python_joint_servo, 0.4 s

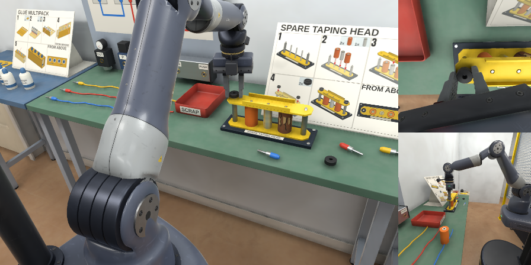R joints -20 49 57 0 74 169, 597 191 117, 0 0 -100, 52 -86 0, 29. Torso joints 470. Camera -81 -358 565, 57 61 -56, 68 -72 -9
arm.servo_j([-0.342, 0.860, 1.000, -0.001, 1.286, 2.941])
arm.gripper.move(0.029)
torso.move(0.470)

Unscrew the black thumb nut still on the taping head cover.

arm.servo_j([-0.339, 0.855, 1.008, 0.004, 1.277, 2.735])
arm.gripper.move(0.000)
